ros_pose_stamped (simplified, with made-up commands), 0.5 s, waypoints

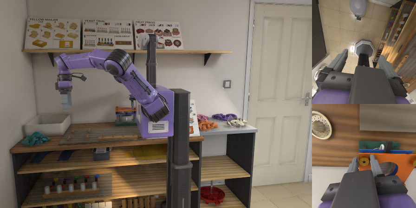R 73 -769 1011, 0 0 -100, 98 21 0, 37. L 499 98 1207, 0 0 -100, 0 -100 0, 94. Base. Camera 273 1319 1417, -18 -97 -17, -98 18 0
right_pose: {position: {x: 0.0734, y: -0.7686, z: 1.0111}, orientation: {x: -0.628, y: -0.778, z: -0.002, w: 0.001}}
right_gripper: {position: 0.0373}
left_pose: {position: {x: 0.4986, y: 0.0975, z: 1.2075}, orientation: {x: -1.000, y: 0.000, z: 0.000, w: 0.000}}
left_gripper: {position: 0.0940}
base: {forward: 0.0000, left: 0.0000, turn_left: 0.000}

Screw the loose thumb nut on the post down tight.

right_pose: {position: {x: 0.0735, y: -0.7682, z: 1.0114}, orientation: {x: -0.135, y: -0.991, z: -0.001, w: 0.003}}
left_pose: {position: {x: 0.4987, y: 0.0974, z: 1.2075}, orientation: {x: -1.000, y: 0.000, z: 0.000, w: 0.000}}
base: {forward: 0.0000, left: 0.0001, turn_left: 0.000}
